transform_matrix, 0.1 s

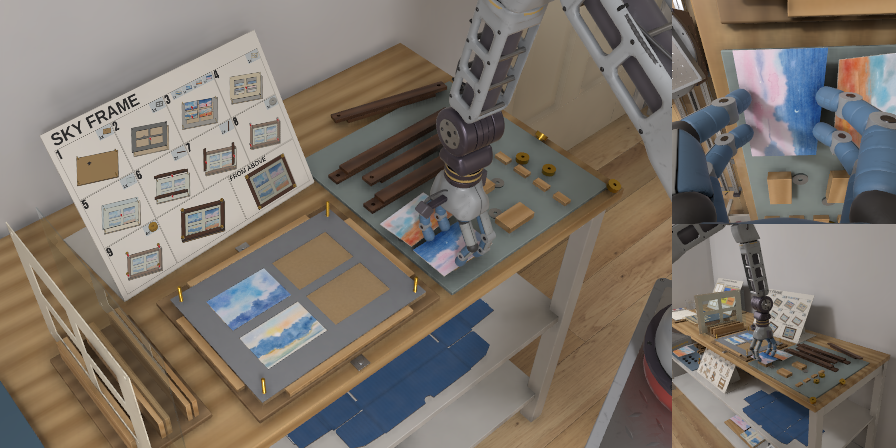R 606 -220 847, 0 0 -100, 94 -35 0, 55, tips 18 -36 146, 18 36 146, -18 36 146, -18 -38 146. Base. Camera 273 751 1919, 35 -60 -72, -86 -50 0
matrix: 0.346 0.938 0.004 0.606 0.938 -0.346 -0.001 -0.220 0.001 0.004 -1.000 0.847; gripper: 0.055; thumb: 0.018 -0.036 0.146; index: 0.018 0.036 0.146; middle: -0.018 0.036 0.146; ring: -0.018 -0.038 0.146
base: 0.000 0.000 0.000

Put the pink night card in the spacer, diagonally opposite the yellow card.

matrix: 0.347 0.938 0.004 0.650 0.938 -0.347 0.000 -0.189 0.001 0.004 -1.000 0.860; gripper: 0.041; thumb: 0.018 -0.031 0.145; index: 0.018 0.026 0.145; middle: -0.018 0.027 0.145; ring: -0.018 -0.028 0.145
